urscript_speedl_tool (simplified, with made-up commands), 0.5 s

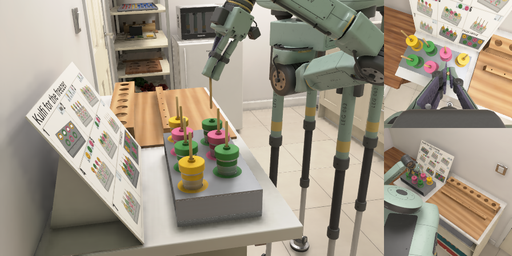R 36 190 829, -44 87 -24, -47 0 88, 5. Base. Camera 1296, -2 37 93, 100 4 0

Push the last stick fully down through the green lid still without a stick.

speedl(in_tool([-0.032, 0.003, 0.050, 0.00, -0.01, 0.00]), a=5)
rq_move(255)
set_base([0.000, 0.000, 0.000])
